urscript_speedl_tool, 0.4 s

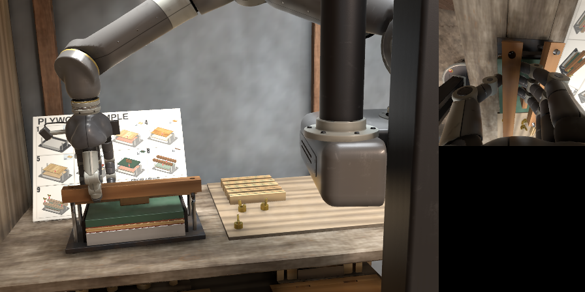R -289 305 1002, 1 100 9, -17 -9 98, 26, tips 0 -29 175, 30 20 177, 0 20 178, -30 20 178. Base. Camera 1265, -1 21 98, 100 3 0

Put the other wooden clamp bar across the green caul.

speedl(in_tool([0.001, -0.001, 0.017, 0.00, 0.00, 0.00]), a=5)
rq_move(237)
set_thumb([0.000, 0.000, 0.000])
set_index([0.000, 0.000, 0.000])
set_middle([0.000, 0.000, 0.000])
set_ring([0.000, 0.000, 0.000])
set_base([0.000, 0.000, 0.000])
